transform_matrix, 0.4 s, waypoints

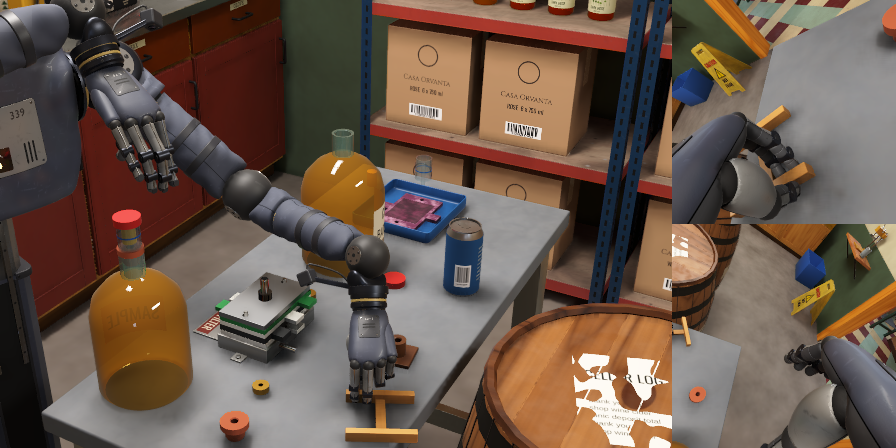R 494 34 459, 0 0 -100, 100 0 0, 96, tips 15 -12 123, 21 106 124, 4 106 125, -13 107 122, -28 104 102. L 654 296 23, 0 1 -100, -75 67 0, 7, tips 15 -36 124, 24 -58 125, 6 -59 125, -9 -40 61, -21 -40 55. Camera 1517 -562 987, -65 60 -47, 68 73 0
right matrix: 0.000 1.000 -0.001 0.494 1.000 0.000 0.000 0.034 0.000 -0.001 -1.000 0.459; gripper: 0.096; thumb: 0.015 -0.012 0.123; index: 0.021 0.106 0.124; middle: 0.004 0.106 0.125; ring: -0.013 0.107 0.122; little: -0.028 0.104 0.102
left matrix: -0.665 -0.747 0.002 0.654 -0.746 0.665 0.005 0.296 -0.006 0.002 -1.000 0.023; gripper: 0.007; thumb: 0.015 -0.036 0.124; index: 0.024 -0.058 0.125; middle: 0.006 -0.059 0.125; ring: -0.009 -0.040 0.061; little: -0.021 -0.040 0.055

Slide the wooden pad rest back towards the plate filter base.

left matrix: -0.447 -0.895 0.001 0.630 -0.895 0.447 0.006 0.282 -0.005 0.002 -1.000 0.024; gripper: 0.000; thumb: 0.016 -0.051 0.120; index: 0.023 -0.050 0.123; middle: 0.006 -0.052 0.122; ring: -0.009 -0.041 0.057; little: -0.021 -0.041 0.052
